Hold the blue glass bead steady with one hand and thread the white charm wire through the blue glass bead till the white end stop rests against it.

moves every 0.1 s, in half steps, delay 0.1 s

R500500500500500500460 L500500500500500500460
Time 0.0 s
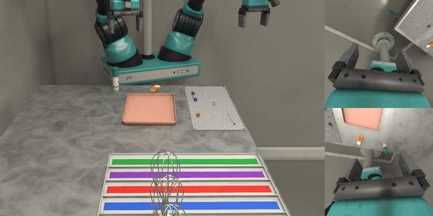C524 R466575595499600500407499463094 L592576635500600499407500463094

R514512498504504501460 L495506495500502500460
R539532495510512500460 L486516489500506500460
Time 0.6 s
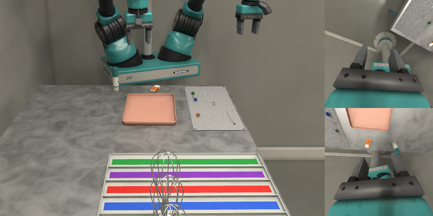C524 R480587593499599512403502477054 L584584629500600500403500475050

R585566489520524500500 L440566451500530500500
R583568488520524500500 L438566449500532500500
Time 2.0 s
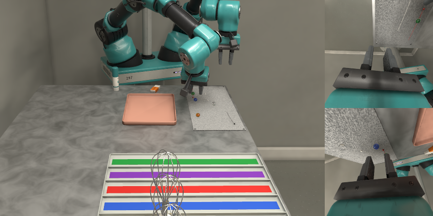C524 R532628585513586549403500526028 L563608611500600500401500512028

hold
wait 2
R500512500500500500493
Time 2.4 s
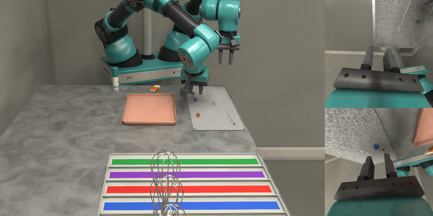C524 R532628585513587548403500526028 L563608611500600500401500512028

R502526502
R502530502
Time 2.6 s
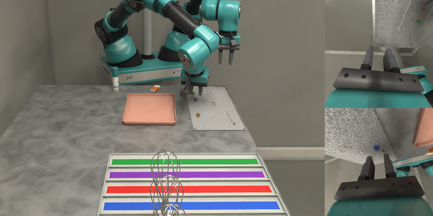C524 R532630585513587548403500526022 L563608611500600500401500512028

R500524500
R500518500
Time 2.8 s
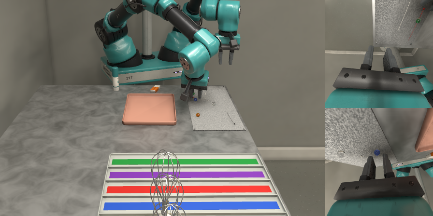C524 R532633585513586549403500526021 L563608611500600500401500512028

R500510500
R500504500
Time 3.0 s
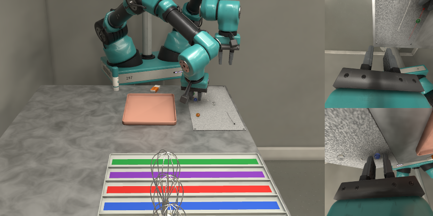C524 R532635586513586549403500526021 L563608611500600500401500512028

R500500500498500500479
R500500500
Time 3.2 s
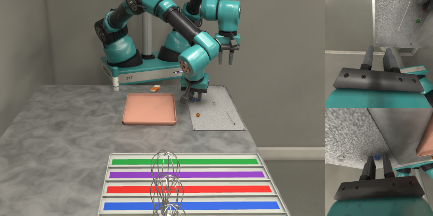C524 R532635585513587548403500526021 L563608611500600500401500512028

R500500500500500500500
hold
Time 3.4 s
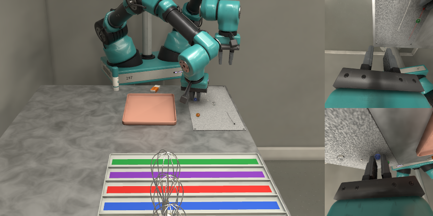C524 R532635585513587548403500526013 L563608611500600500401500512028

hold
hold
R500488500
